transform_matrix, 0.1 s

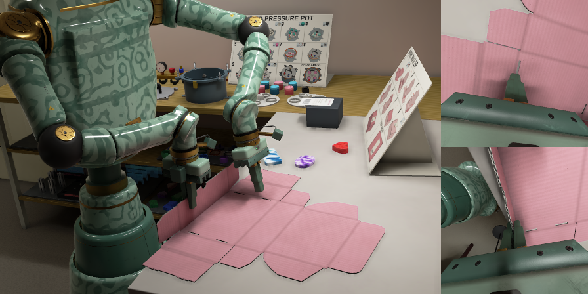R 379 -76 834, 0 0 -100, 100 3 0, 3. L 467 110 811, 24 -6 -97, 3 -100 7, 0. Base. Camera 1154 -1006 1480, -54 75 -38, 83 55 -8
right matrix: -0.027 1.000 0.002 0.379 1.000 0.027 0.000 -0.076 0.000 0.002 -1.000 0.834; gripper: 0.003
left matrix: 0.970 0.030 0.241 0.467 0.046 -0.997 -0.061 0.110 0.239 0.070 -0.968 0.811; gripper: 0.000
base: 0.000 0.000 0.000

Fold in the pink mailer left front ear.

right matrix: -0.024 1.000 0.000 0.379 1.000 0.024 -0.004 -0.076 -0.004 0.000 -1.000 0.832; gripper: 0.000
left matrix: 0.975 0.028 0.222 0.443 0.053 -0.993 -0.109 0.157 0.217 0.118 -0.969 0.814
